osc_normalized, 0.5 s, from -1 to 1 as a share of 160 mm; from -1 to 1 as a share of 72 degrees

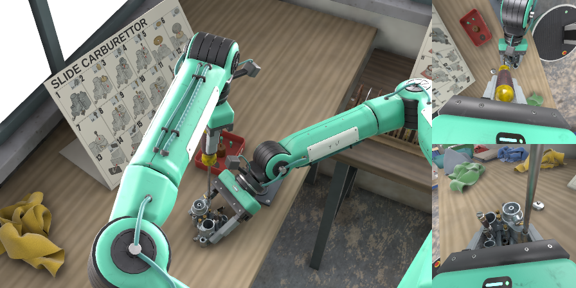R 561 -60 20, 28 84 -47, 95 -31 0, 75. L 580 -102 254, 3 6 -100, -88 47 0, 31. Base. Camera 139 433 1053, 40 -51 -76, -79 -61 -1

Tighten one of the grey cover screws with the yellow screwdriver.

[0.000, 0.000, 0.000, 0.000, 0.000, 0.000, -0.19, 0.004, -0.008, -0.007, -0.001, 0.003, -0.803, 1.00, 0.000, 0.000, 0.000]
